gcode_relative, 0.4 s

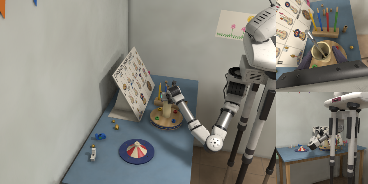R 632 -72 970, 19 -69 -70, -97 -26 -1, 66. Base. Camera 508 1432 1912, 18 -84 -51, -97 -23 3

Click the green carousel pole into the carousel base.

G91 G1 X-3.0 Y10.3 Z12.5
